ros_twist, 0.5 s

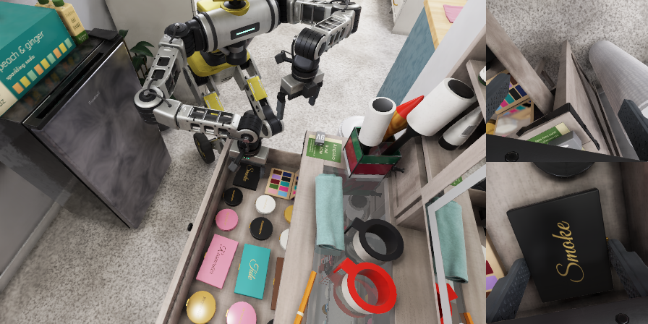R 495 -212 658, 0 0 -100, -74 -67 0, 79. L 465 -27 825, 0 0 -100, 0 100 0, 110. Camera 895 -458 1397, -49 28 -83, 50 86 -1

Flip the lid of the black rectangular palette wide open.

right_twist: {linear: {x: -0.002, y: -0.006, z: 0.004}, angular: {x: -0.05, y: 0.07, z: -0.54}}
right_gripper: {position: 0.070}
left_twist: {linear: {x: 0.000, y: 0.000, z: 0.000}, angular: {x: 0.00, y: 0.00, z: 0.00}}
left_gripper: {position: 0.110}
